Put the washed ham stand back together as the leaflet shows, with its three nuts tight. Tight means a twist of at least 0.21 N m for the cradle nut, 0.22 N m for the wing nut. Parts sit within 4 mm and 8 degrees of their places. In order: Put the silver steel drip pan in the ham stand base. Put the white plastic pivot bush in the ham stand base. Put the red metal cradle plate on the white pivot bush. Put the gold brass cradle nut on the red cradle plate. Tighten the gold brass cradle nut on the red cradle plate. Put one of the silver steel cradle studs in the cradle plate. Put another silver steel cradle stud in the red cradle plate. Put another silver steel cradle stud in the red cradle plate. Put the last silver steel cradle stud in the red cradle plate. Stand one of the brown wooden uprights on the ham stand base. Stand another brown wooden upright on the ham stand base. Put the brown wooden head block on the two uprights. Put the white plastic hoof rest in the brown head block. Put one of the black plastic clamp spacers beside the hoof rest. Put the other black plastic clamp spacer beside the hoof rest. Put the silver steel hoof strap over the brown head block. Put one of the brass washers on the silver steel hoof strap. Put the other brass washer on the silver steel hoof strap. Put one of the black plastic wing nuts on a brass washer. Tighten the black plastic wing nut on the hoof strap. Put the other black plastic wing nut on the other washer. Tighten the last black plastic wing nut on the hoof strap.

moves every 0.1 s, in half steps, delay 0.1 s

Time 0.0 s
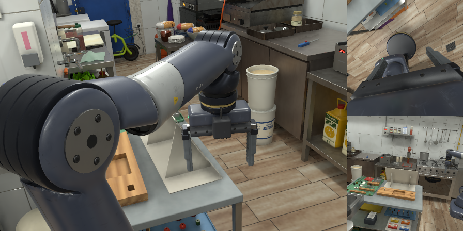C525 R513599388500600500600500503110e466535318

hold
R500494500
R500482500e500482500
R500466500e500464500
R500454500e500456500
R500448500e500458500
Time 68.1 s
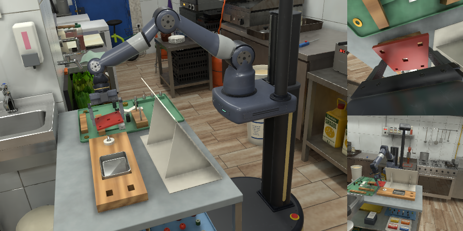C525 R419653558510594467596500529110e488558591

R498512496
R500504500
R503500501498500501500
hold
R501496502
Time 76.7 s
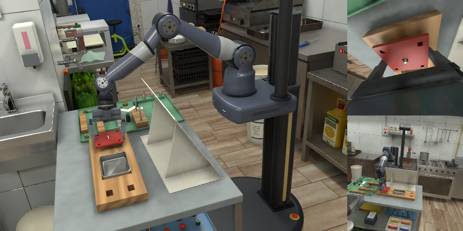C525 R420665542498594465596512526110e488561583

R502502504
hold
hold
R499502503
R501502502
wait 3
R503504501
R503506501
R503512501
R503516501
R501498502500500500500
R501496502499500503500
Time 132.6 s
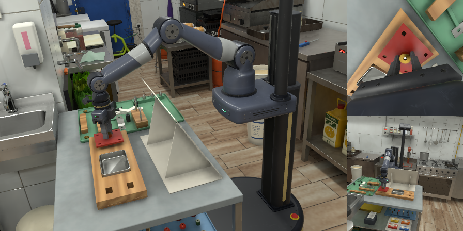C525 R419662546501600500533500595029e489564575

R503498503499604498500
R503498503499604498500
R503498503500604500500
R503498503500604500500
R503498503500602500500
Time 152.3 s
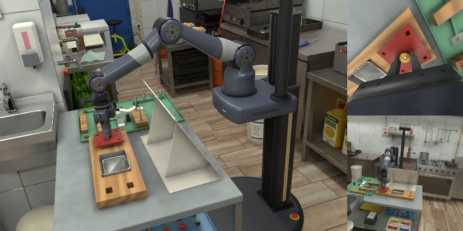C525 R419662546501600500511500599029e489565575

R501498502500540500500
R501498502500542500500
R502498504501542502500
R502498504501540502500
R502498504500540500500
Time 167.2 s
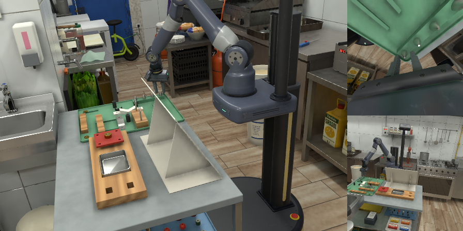C525 R470667667505598521403499524030e509538634

R502508499
R502510499
R500510500
R500508500
hold
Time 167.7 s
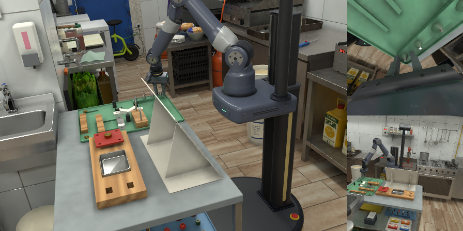C525 R470670667504598521403499524030e507540635

R502500499
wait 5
R502500499500500500493
hold
hold
R500498500500500500493
hold
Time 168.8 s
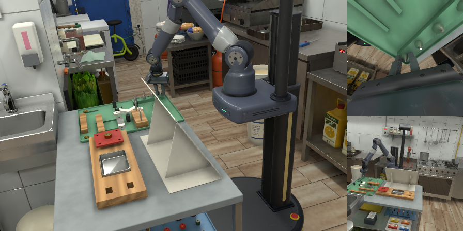C525 R470670667505598521403500524023e507540635

R501500502500500500493
hold
R502500499500502500493
hold
hold
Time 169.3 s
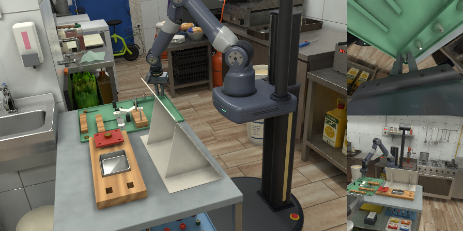C525 R470670667505598521403500524017e507540635

R502494499
R502486499
R500476500
R499468498500498500500
R497460488500496500500
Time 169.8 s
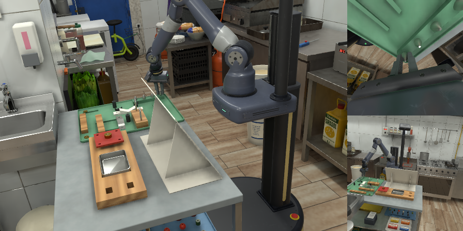C525 R470667667505598521403500525017e508538634

R491456475498492501500
R483454457497486499500
R475454439497478499500
R465456417496472500500
R460458406495468498500
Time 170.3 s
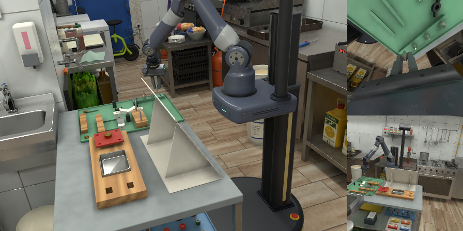C525 R466655658503598520401500513017e514532626

R457456401495466498500
R456456397496466500500
R456458399496466500500
R456458399496466500500
R456458399496466502500
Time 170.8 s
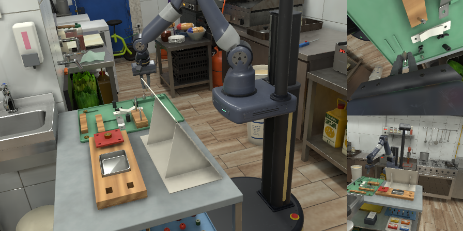C525 R454644631498599516402501481017e517528613

R457458401498466501500
R456458399498464501500
R456460397498464501500
R456462399498466501500
R456462399498466501500
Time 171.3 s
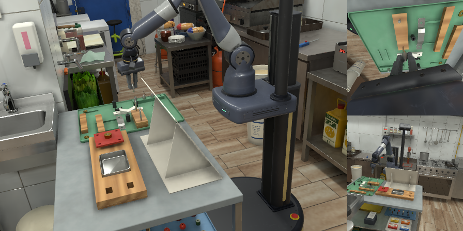C525 R441632602493599513414501450017e516528601

R457464401498466501500
R458468398499464503500
R459482400499466503500
R461500408499468503500
R460524411499468503500
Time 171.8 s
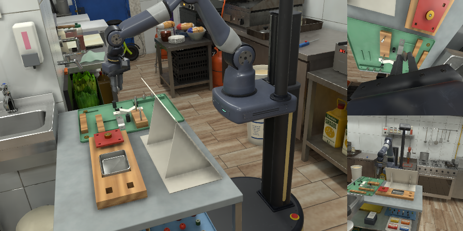C525 R429624574488599510435500424017e511533590

R461546414500470504500
R465562417502472504500
R466568421502472504500
R470568428500474504500
R473564435500478504500
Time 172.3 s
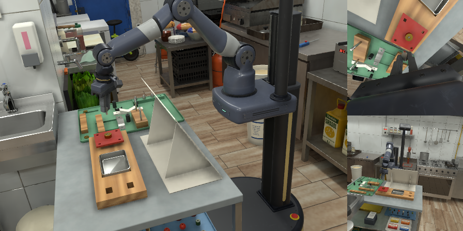C525 R418637550484598507459500409017e500547578

R476554447499482503500
R481548458501484502500
R488538468501488502500
R492528477501492502500
R493516485499494503500
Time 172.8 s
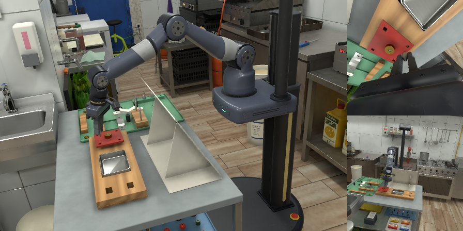C525 R412653536481598505475500403017e494562569

R497510493
R499504498500498500500
R500500500
hold
hold
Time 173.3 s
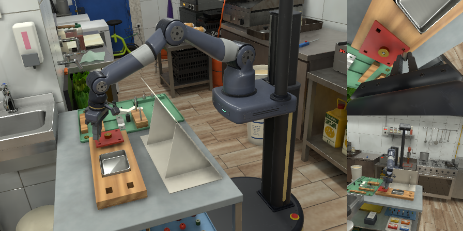C525 R411656533480598504478500402017e492565567

hold
hold
R502498504
R502496505
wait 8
R501500502
R502502504
R503506503
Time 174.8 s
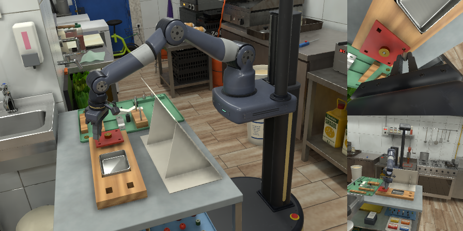C525 R411656534480598505478500402017e492565568

R503508503
R501508502497500499500
R501506502
R502504504500500500500
R503504503
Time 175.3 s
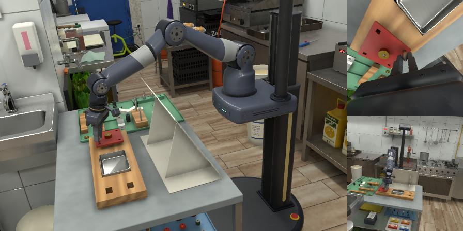C525 R411658534481598503478499402017e492566568

R501504502
R501504502
R501504502
R501504502
R501506502
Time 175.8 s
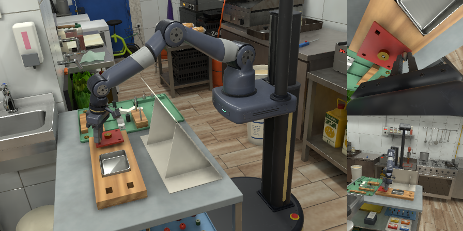C525 R411660534481598504478500402017e492567567

R503508501
R503508501
R501508502
R501508502
R501508502
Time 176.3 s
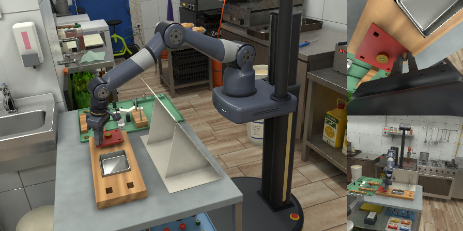C525 R411662534481598504478500402017e491568567

R502508504
R501498502
hold
hold
hold
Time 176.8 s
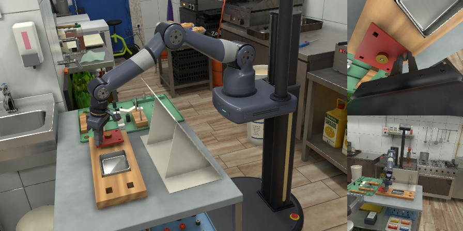C525 R411662534481598504478500402017e491568567

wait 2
R502498504500500500515
R502498504500500500513
hold
R503498501
R503496501
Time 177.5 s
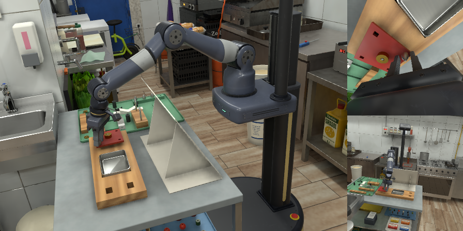C525 R411662534481598504478500402030e491568567

R501488502
R501478502
R501466502
R503462501
R503468503
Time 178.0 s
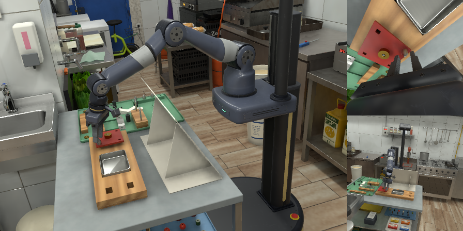C525 R411657534480598504478500402030e492566568

R501480502
R501490502
hold
hold
R507492516498504501500
R513486534497508499510
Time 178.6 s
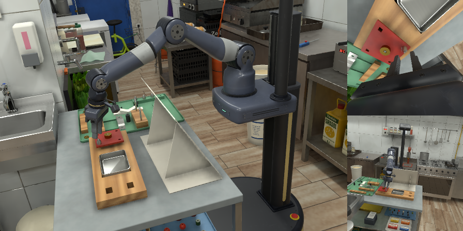C525 R411654534481598504478500402030e493564568

R519482557497512499500
R527482580497518497500
R536480600494522496500
R543480614494526496500
R547482624496528495500
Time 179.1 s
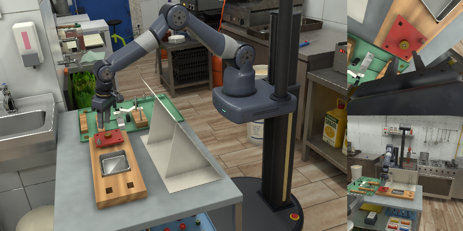C525 R418650551483598503465497406040e497551578

R547484624496530495500
R545486624495530494500
R545486623495528494500
R546486622496528495500
R546486622496528495500
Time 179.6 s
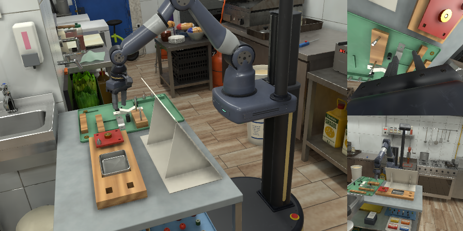C525 R430645585488599502440494420040e505537596

R544490621498528495500
R544494621498528495500
R546506620498528495500
R546516620498528495500
R543530619499528494500
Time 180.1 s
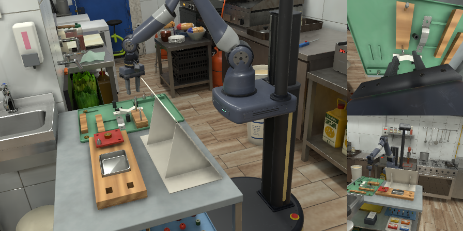C525 R442644618492600501421494439040e512531611

R541540615499528494500
R539546605500526496500
R536546598500522496500
R532542586500520496500
R529536573499518498500
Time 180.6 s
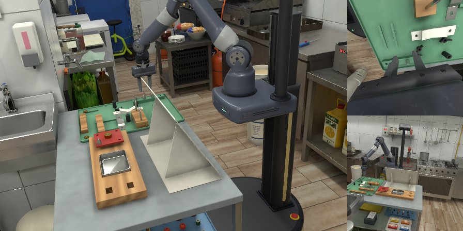C525 R453653646497600500409497459040e510535627

R519528553500512500500
R515522537501508497500
R509514525501506497500
R507510515
R503504507
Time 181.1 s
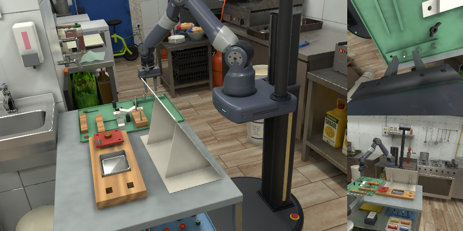C525 R458662661499600500404499471040e508539636

R503500501
hold
hold
R502498499500502500500
hold
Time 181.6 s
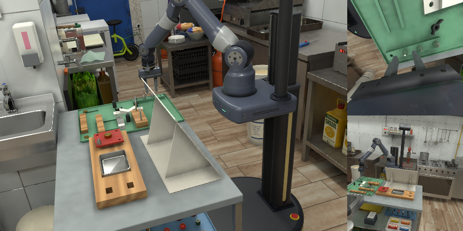C525 R459663663500600500404499472040e508540636

hold
R500500500
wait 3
R502500499500500500493
R502504499
R502508499500498500494
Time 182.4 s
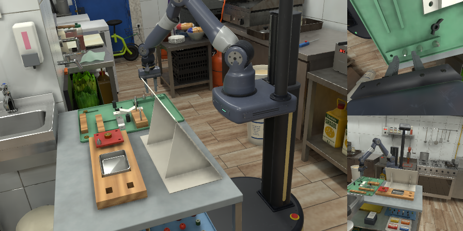C525 R459663663500600500404500473037e508540636

R502510499
R502510499
R502510499
R500510500
R500508500
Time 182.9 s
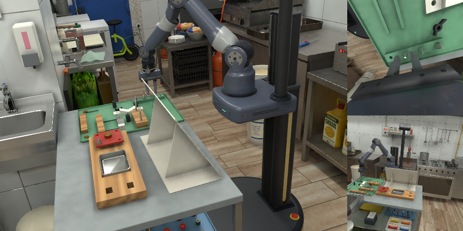C525 R459666663500600500404500472031e507541637

R502508499
R502510499
R502512499
R500510500
R500508500
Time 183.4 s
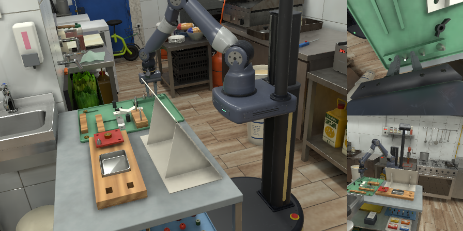C525 R459669663500600500404500472031e505543638

R502508499
R502506499
hold
R502498499
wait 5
R500500500500500500493
hold
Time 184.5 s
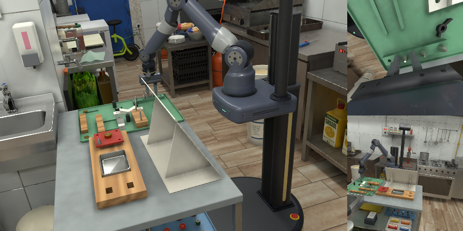C525 R459670663500600500404500472031e504544638

R502500499500500500493
R502498499501500502493
R502498499500500500493
R500500500500500500493
hold
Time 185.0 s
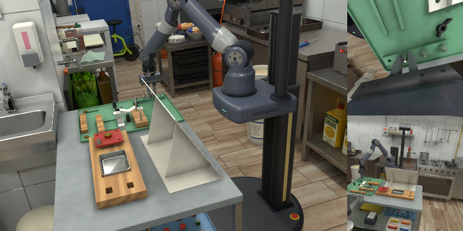C525 R459670663499600500404499472018e504544638

R502500499500500500493
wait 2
R502494499
R502486499
R502476499
R501468497
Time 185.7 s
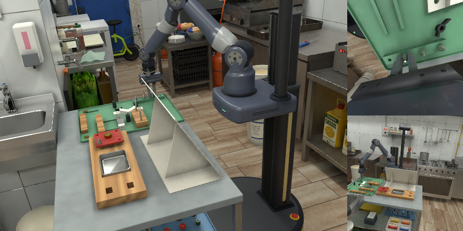C525 R459669663500600500404500472017e505543638

R496460491
R490452478
R481450458
R474450437
R466452419
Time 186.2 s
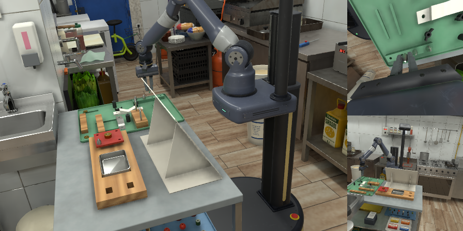C525 R456657656500600500404500472017e509537632

R459450409
R455450406
R456452403
R456460403
R455472402498498501500
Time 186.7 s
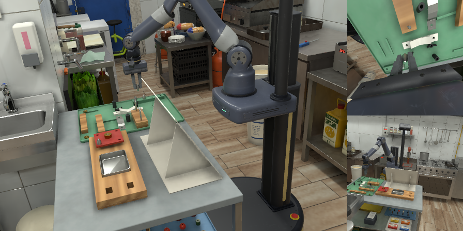C525 R444644630500600500404500472017e510533618

R453486401
R452498399
R453510396
R454518398
R454522398
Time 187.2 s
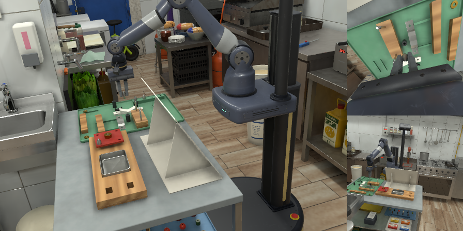C525 R430643602500600500404500471017e503538606

R453522396500498500500
R454520398
R453520401
R455520402
R460518411
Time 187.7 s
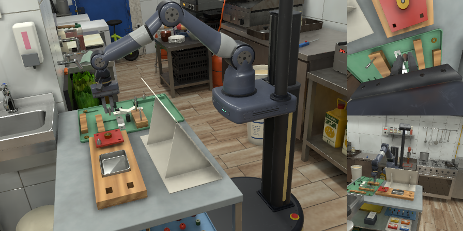C525 R417649574501600501405501470017e492552591

R465518422
R470520434
R478518451498500501500
R483516464
R490510478
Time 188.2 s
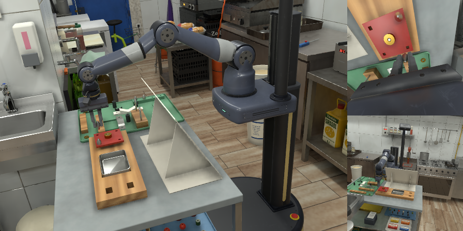C525 R408655555501600500405501470017e485569580

R494506487
hold
hold
hold
hold
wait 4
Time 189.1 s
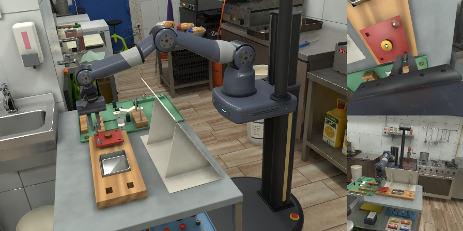C525 R406656553500600500405500470017e484573578

R501500502
R501502502
R501506502
R501508502
R503508501501498502500
R503504501
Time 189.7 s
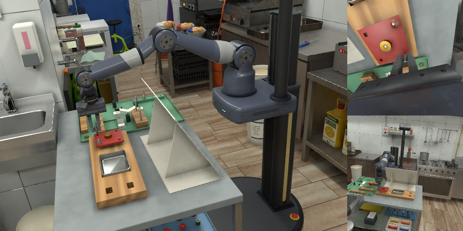C525 R406658553500600500405500470017e483574578

R501502502
R501502502
R501504502
R503504501
R501506502
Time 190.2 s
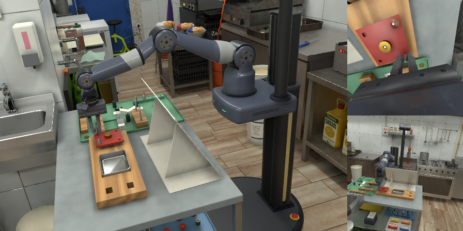C525 R406659553500600500405500469017e483575578

R501506502
R501506502
R501508502
R501508502
R503508501
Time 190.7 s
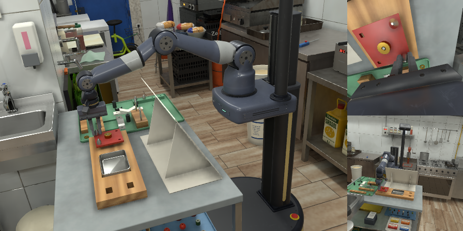C525 R406662553500600500405500469017e483576578

R503508501
R501508502
R501508502
R501498502
hold
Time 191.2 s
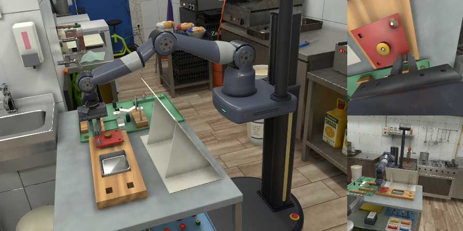C525 R406663553500600500405500469017e483577578

hold
hold
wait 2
R503498501500500500515
R503498501500500500513
hold
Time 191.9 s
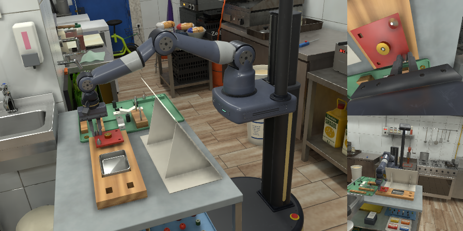C525 R406663553500600500405500469022e483576578

hold
R501494502
R501486502
R501476502
R503464501
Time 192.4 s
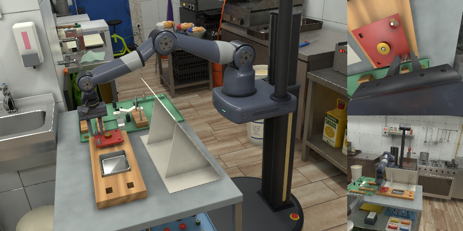C525 R406662553500600500405500469030e483576578

R503462501
R503472501
R501484502
R501492502
hold
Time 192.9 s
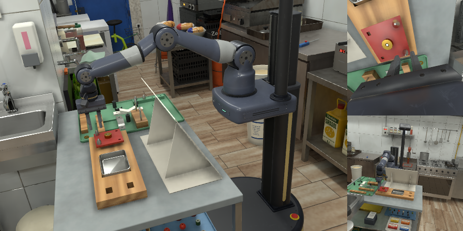C525 R406654553500600500405500469030e484572578

hold
hold
R507492515498506501500
R511486530498512501510
R521482552500520500500
R529480573500530500500
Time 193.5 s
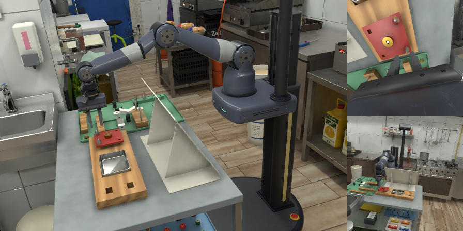C525 R407653556499600500404499474031e485568580

R536478594500540500500
R542480608500546500500
R545484614500548500500
R547484617499548498500
R547486617499548498500
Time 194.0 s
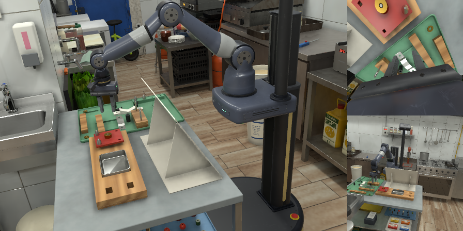C525 R416648578499600500400499507040e493550594

R547486617500550500500
R545488614500548500500
R546490615502548499500
R545500614502548499500
R544510612500548500500
